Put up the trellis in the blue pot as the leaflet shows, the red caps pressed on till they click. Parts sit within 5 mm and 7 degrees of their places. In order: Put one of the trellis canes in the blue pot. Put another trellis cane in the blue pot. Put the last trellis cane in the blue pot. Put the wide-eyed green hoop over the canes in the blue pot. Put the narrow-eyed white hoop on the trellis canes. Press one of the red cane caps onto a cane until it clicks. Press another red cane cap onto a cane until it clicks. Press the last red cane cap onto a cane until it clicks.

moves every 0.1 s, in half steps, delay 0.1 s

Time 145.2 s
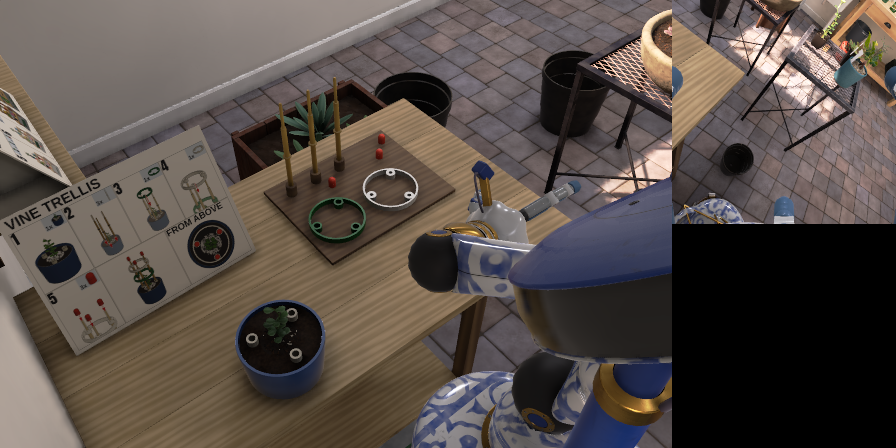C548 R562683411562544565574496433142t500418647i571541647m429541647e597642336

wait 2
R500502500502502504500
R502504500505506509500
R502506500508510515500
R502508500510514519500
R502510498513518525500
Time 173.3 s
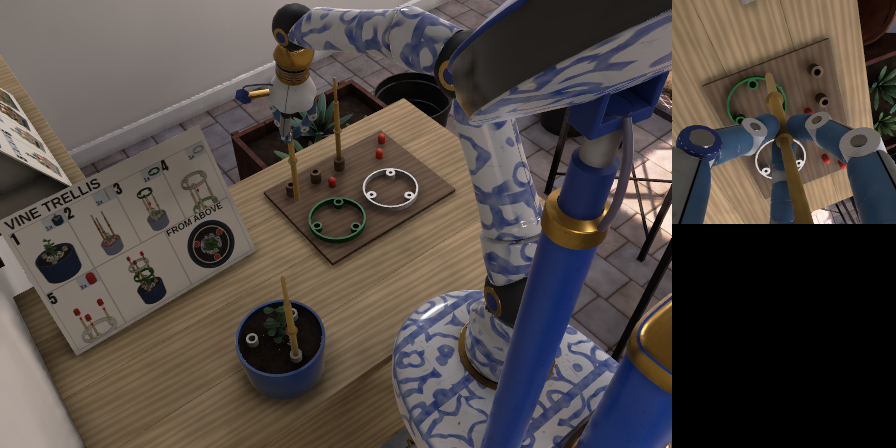C548 R467705491485598514519489598007t500488647i509505647m490505647e539632434

R481484402498478498500
R481484402496480498500
R481486402496480498500e510484467
R481488403498478498500
R481486403498478498500
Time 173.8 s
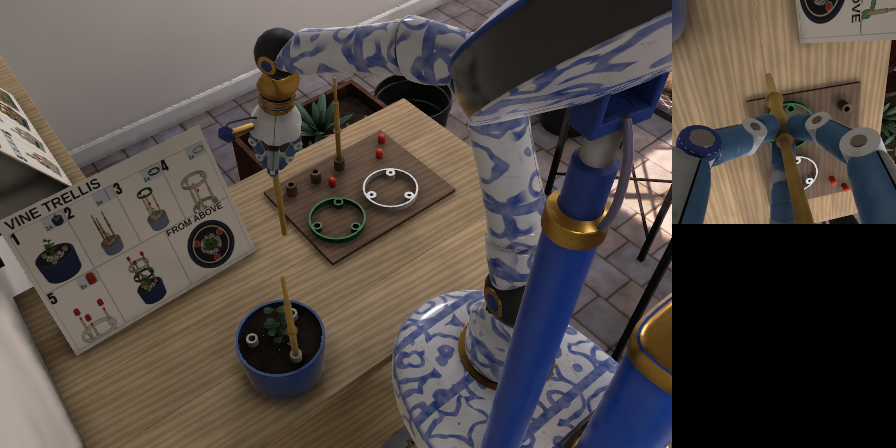C548 R461701461484598509497490599007t500488647i509505647m490505647e543624419

R481486402498478498500
R479490404498478498500
R481492403496480500500
R481494402496480500500
R481494403498478500500
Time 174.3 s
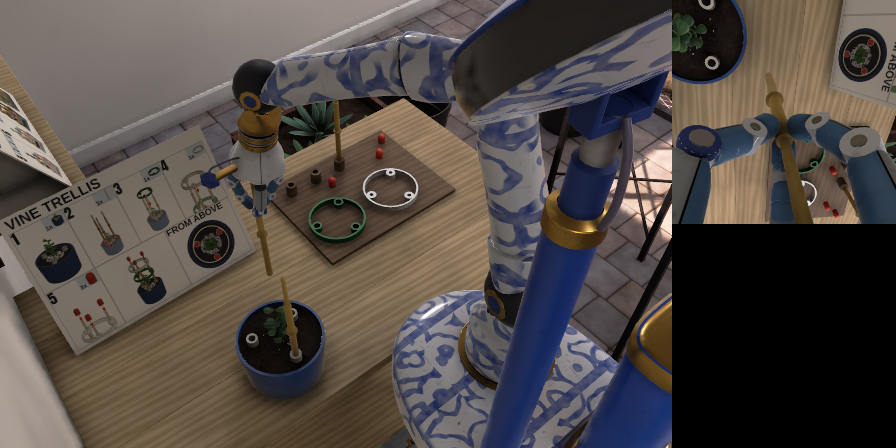C548 R456699436483598505478491597007t500488647i509505647m490505647e544622411

R479498406498478500500
R482498411498480500500
R486498431500486500500
R490498451500490500500
R495500476498494500500
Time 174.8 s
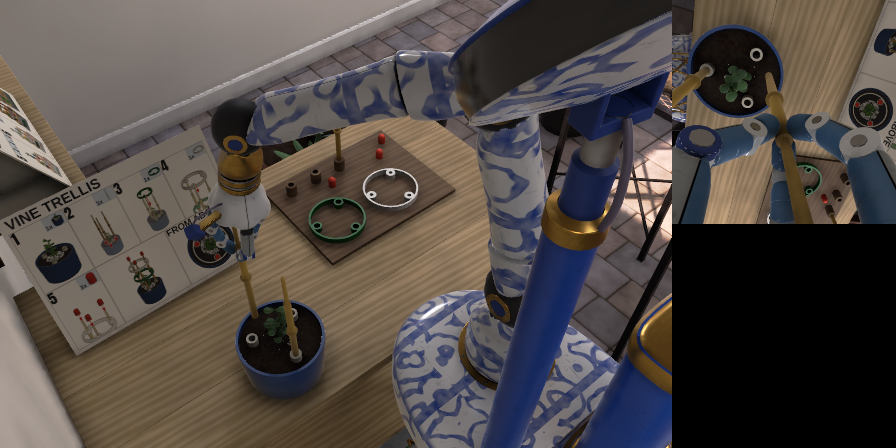C548 R452698413483599502462491592007t500488647i509505647m490505647e543621406

hold
hold
R500498500
hold
hold
R498502486
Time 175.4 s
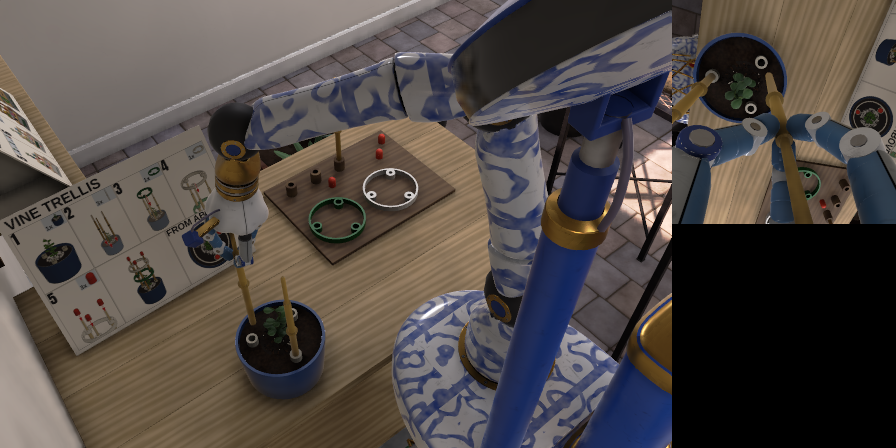C548 R451698411483599501460492591007t500488647i509505647m490505647e542621406

R495506474
R495506470
R497506476
R501508488
R502512498
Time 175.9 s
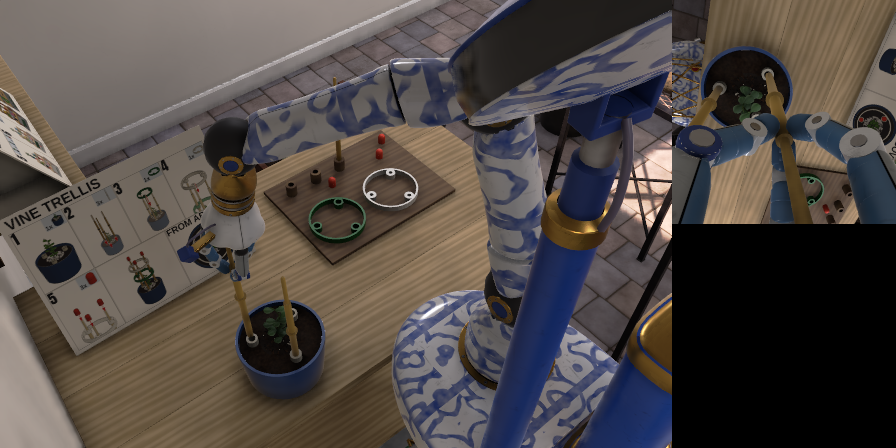C548 R450700405483599501460492592007t500488647i509505647m490505647e541621405

R502516502
R500514502
R500508502
hold
hold
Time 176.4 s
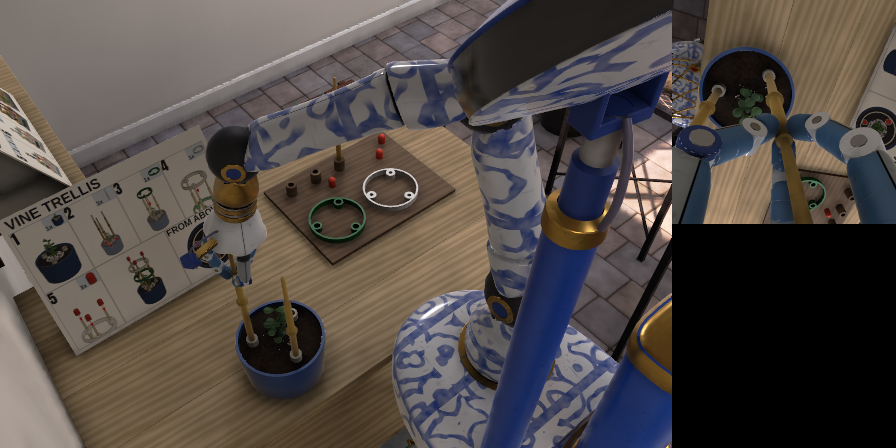C548 R450703405483599501460492591007t500488647i509505647m490505647e541622406

hold
R500512500
R500526500
R498532502498500500500
R500530502
R502528500
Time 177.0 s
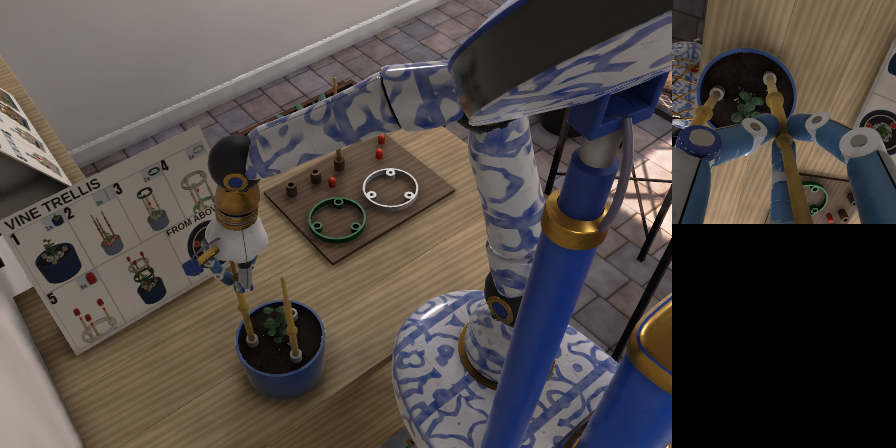C548 R450708405483599500460493592007t500488647i509505647m490505647e539622407

R500524500
R500514500
hold
hold
hold
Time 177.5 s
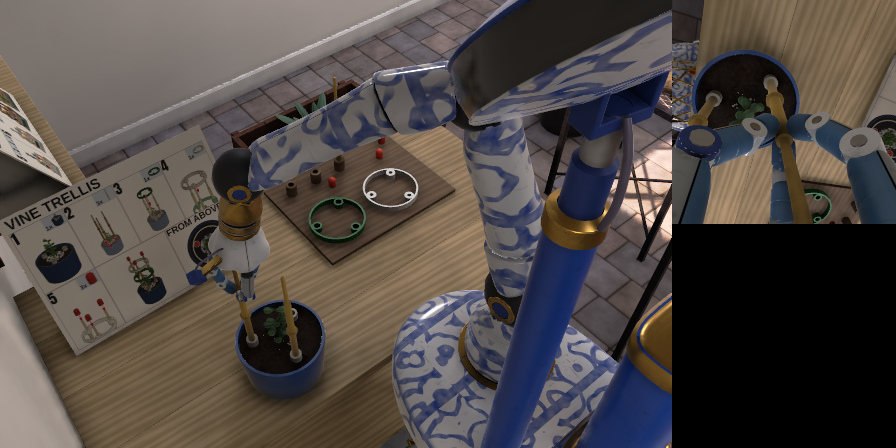C548 R450713405483599500460493592007t500488647i509505647m490505647e538623409

hold
Rt500501500i499500500m501500500
Rt500499500i499500500m501500500
Ri501500500m499500500
Rt500499499i501500499m499500499
Rt500498499i502501499m498501499
Rt500497500
Rt500492500i507505500m493505500
Rt500488500i512507500m489507500
Rt500484500i515509500m485509500
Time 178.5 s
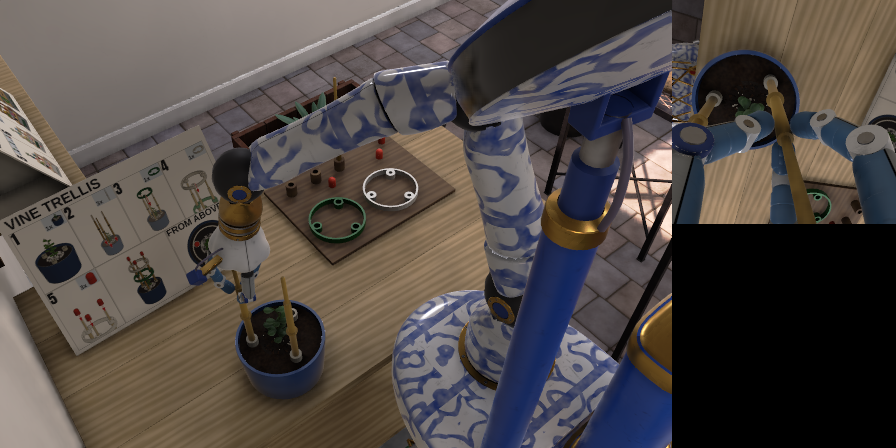C548 R450713405483599500460493592017t500482647i513508647m486508647e538623409

Rt500486500i514508500m486508500
Rt500492500
hold
hold
hold
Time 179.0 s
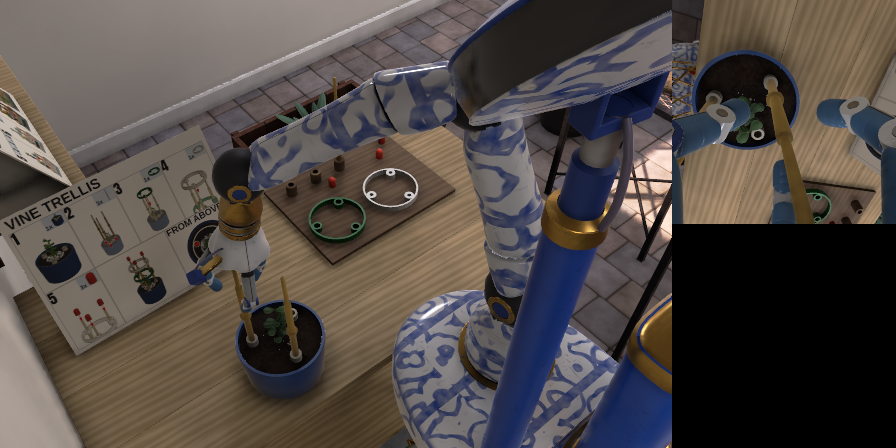C548 R450713405483599500460493592054t500464647i530518647m469518647e538623409

hold
hold
R500486500
R500460500
R500436500
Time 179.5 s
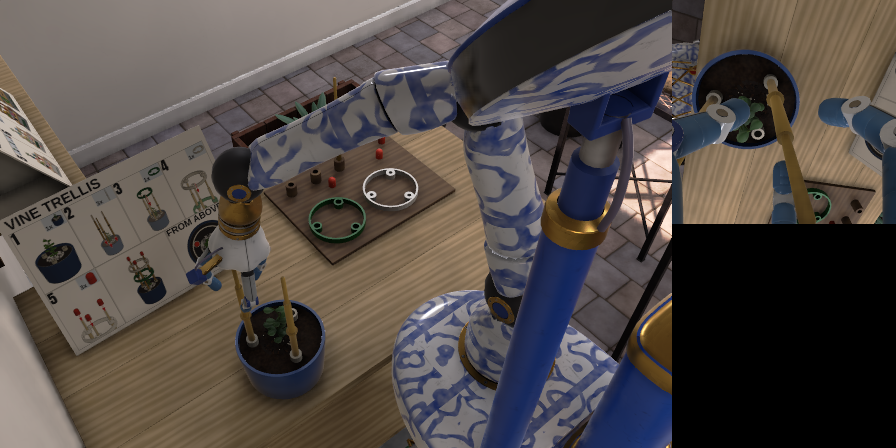C548 R450712405483599500460493592055t500464647i531518647m469518647e538623408

R500422500
R501418506500502500500
R504418514500506500500
R510438537498516500500
R520474572498530502500
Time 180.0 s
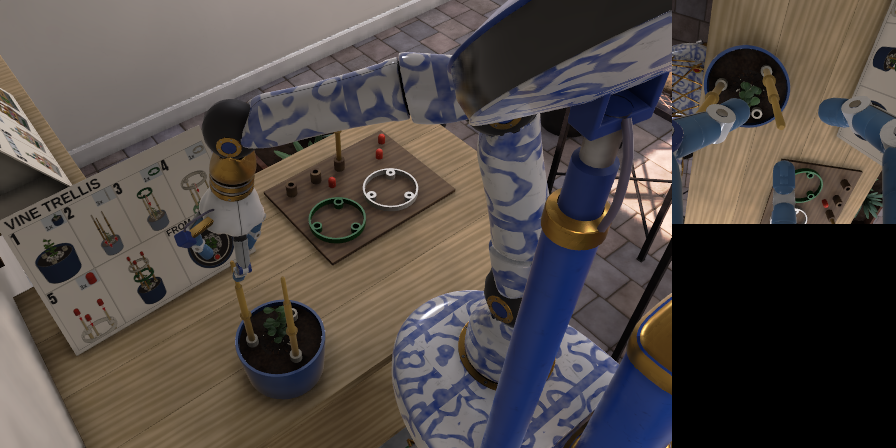C548 R451691407482598501462493592055t500464647i531518647m469518647e543621403

R527498594498540504500
R529508597497542506500
R529508597499544506500
R529508597499544506500
R529508597499542506500
